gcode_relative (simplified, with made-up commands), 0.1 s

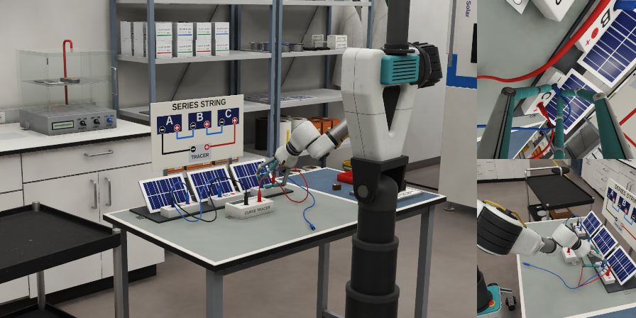R 703 -326 61, 70 -5 -71, 71 6 70, 22, tips 0 -18 199, 6 15 198, -9 14 199. Base. Camera -960 1460 687, 69 -69 -22, -70 -71 1

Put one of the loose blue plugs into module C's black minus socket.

G91 G1 X1.1 Y-0.1 Z4.9 A0.0 B0.0 C0.0 S6.6
